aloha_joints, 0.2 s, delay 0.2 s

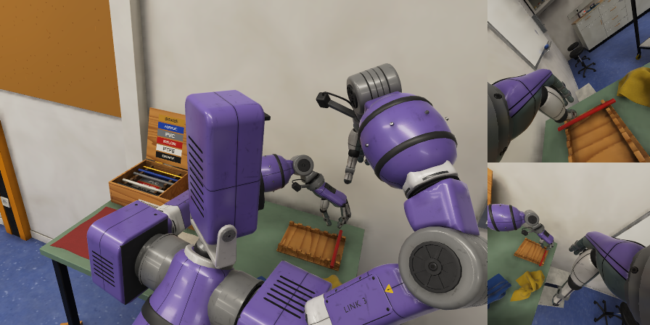R joints 33 140 53 95 -52 91 -139, 375 -189 458, 0 0 -100, 100 0 0, 96, tips 15 -12 123, 21 106 124, 4 106 125, -13 107 122. L joints 120 7 -72 54 105 -63 -38, 627 -116 123, 3 -19 -98, -19 96 -20, 17, tips 15 -31 125, 21 -62 125, 4 -62 125, -13 -63 122. Torso joints 332. Base. Camera -312 -315 787, 76 46 -46, 54 -84 6
[2.092, 0.126, -1.253, 0.942, 1.836, -1.095, -0.658, 0.17, 0.015, -0.031, 0.125, 0.021, -0.062, 0.125, 0.004, -0.062, 0.125, -0.013, -0.063, 0.122, 0.579, 2.437, 0.929, 1.654, -0.909, 1.580, -2.419, 1.00, 0.015, -0.012, 0.123, 0.021, 0.106, 0.124, 0.004, 0.106, 0.125, -0.013, 0.107, 0.122, 0.332, 0.000, 0.000, 0.000]

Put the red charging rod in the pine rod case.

[2.031, 0.036, -1.289, 0.803, 1.875, -1.038, -0.807, 0.18, 0.015, -0.031, 0.125, 0.021, -0.062, 0.125, 0.004, -0.062, 0.125, -0.013, -0.063, 0.122, 0.581, 2.440, 0.931, 1.643, -0.907, 1.586, -2.424, 1.00, 0.015, -0.012, 0.123, 0.021, 0.106, 0.124, 0.004, 0.106, 0.125, -0.013, 0.107, 0.122, 0.329, 0.000, 0.000, 0.000]
